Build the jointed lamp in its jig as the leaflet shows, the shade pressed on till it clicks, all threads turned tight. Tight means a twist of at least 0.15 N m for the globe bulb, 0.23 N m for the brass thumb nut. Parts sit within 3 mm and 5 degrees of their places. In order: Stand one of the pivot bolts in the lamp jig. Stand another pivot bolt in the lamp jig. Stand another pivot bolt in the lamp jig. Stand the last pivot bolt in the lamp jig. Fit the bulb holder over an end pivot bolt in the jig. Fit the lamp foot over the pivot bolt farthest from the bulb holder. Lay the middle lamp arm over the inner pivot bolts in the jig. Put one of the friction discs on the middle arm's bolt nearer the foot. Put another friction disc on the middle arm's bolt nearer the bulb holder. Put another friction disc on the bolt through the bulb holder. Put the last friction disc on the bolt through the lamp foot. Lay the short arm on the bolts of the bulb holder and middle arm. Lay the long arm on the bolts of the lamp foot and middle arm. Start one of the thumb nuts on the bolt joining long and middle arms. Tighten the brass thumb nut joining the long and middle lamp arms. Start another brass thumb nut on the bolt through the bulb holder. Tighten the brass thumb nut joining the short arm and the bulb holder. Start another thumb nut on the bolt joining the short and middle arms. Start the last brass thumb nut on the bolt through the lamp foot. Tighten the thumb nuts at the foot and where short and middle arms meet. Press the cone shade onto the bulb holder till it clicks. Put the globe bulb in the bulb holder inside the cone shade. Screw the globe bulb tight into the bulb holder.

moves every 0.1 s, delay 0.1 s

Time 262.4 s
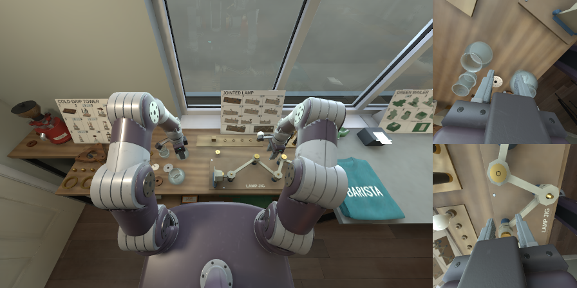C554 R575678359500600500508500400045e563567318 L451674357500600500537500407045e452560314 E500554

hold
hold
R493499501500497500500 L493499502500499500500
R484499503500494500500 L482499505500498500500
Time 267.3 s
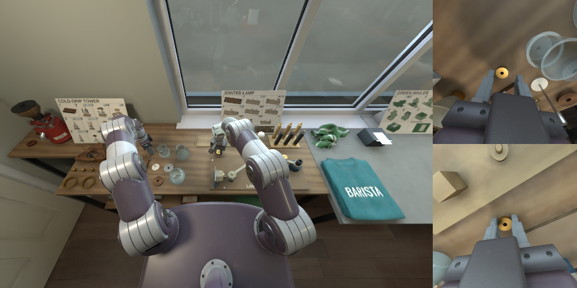C554 R501707379500600500595500467029e520601333 L393699377500600500565500424045e417596329 E500554

hold
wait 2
R501491499500498500500
R502481498500494500500
R506471495500485500500
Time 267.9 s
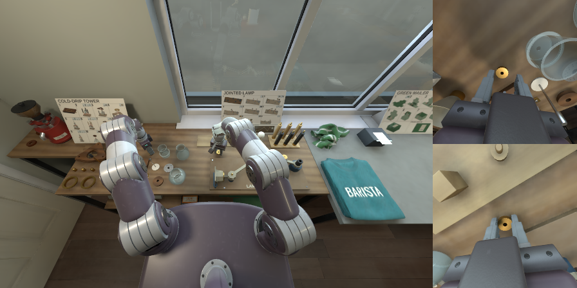C554 R501705379500600500595500470029e520598332 L393699377500600500565500424045e417596328 E500554

R513464492500477500500
R522464488500472500500
R530468483499470499500
R535474480499469499500
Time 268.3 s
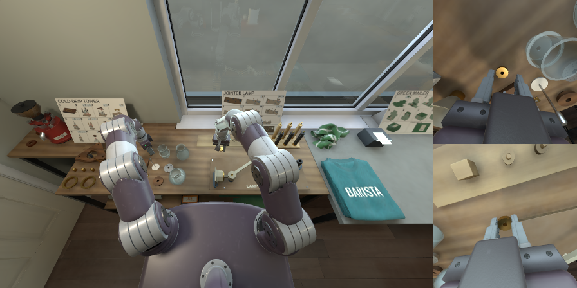C554 R508691375499600501600501504029e526582328 L393699377500600500565500424045e418596329 E500554

R538478478499468499500
R540483476499468499500
R541486476499469499500
R541489476499469499500
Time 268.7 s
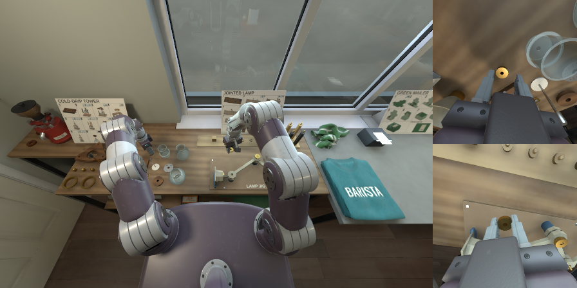C554 R524683367499600501587500549029e536571322 L393699377500600500565500424045e417597329 E500554

R542492476499468499500
R542494475499468499500
R542494475500469499500
R543495475500469499500
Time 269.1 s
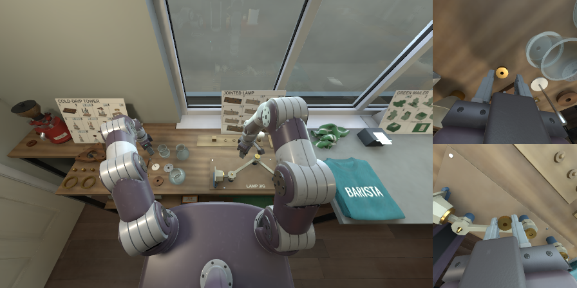C554 R541679357499600500556500583029e545564316 L393699377500600500565500424045e417597329 E500554

R543496476499469499500
R543498475499468499500
R542499475499468499500
R542499475500469499500
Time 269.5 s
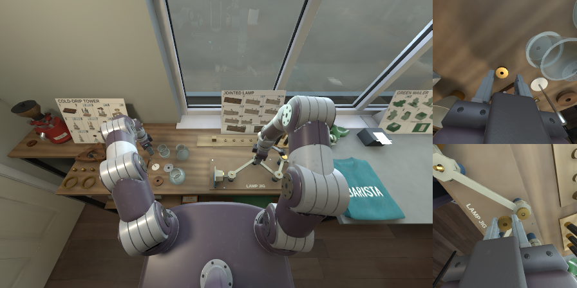C554 R559678347499600500513500599029e556561311 L393699377500600500565500424045e417597329 E500554

R542500475500469499500
R541501477499470499500
R537503479499472499500
R527506484500479499500 L501499499
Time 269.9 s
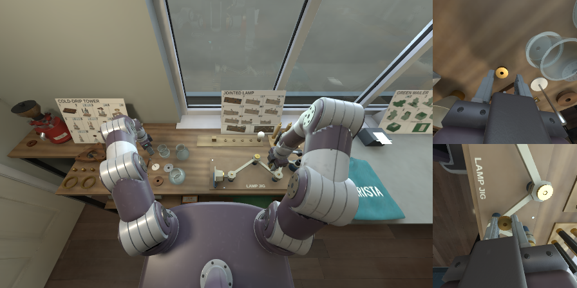C554 R576679338500600500469500595029e566560307 L393699377500600500565500424045e417597329 E500554

R516508489500486499500
R508505494500492500500
R503501498500497500500
hold
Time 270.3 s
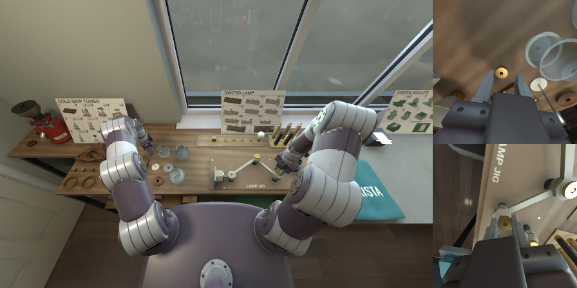C554 R582681334500600500452500588029e569562307 L393699377500600500565500424045e417597329 E500554

hold
hold
hold
R502501497
R504502496
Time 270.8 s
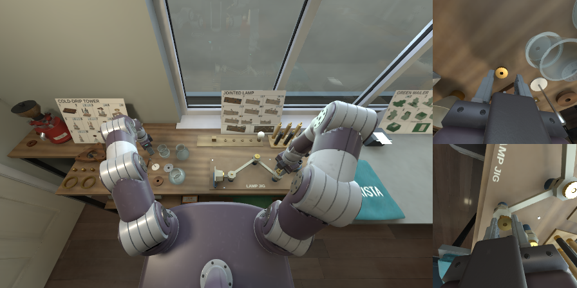C554 R583682334500600500452500588029e569562307 L393699377500600500565500424045e417597329 E500554

R504503496
R504503496
R502502497
hold
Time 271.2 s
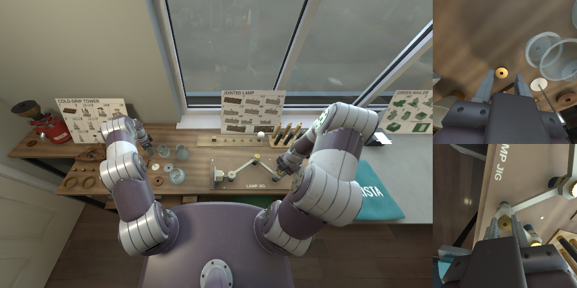C554 R584683333500600500452500588029e571563307 L393699377500600500565500424045e417597329 E500554

hold
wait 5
R500500500
R500502499
R500504499
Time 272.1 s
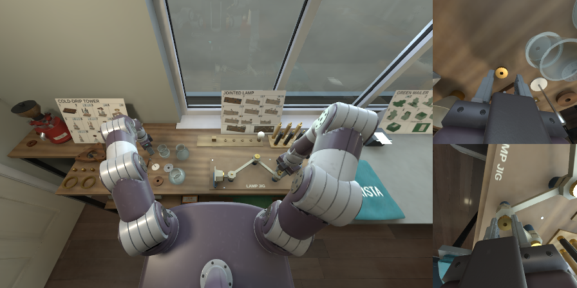C554 R584683333500600500452500588029e571563307 L393699377500600500565500424045e417597329 E500554

R500504499
R500504499
R500504499
R500504499
